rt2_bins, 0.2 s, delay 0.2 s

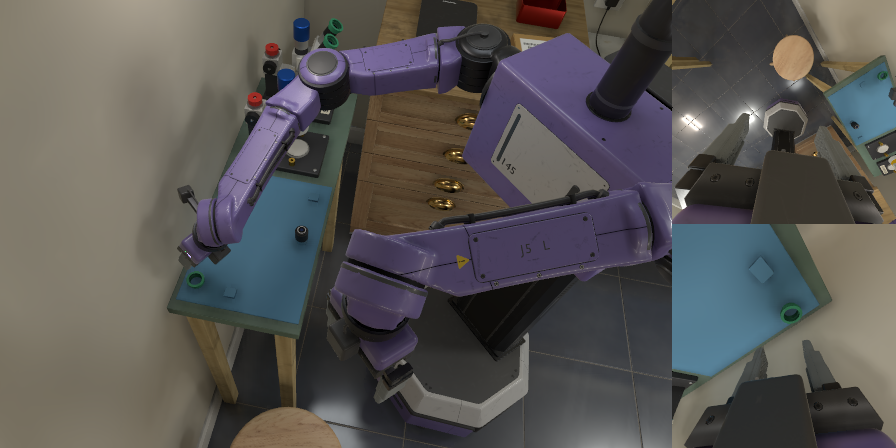R 657 -310 94, 19 -38 -90, 95 32 6, 52. L 576 113 405, 0 0 -100, 0 -100 0, 94. Camera 749 259 1012, -34 -44 -83, -85 53 6

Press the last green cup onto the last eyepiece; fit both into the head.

0 129 129 118 127 130 129 115 128 128 128 128 128 128 0
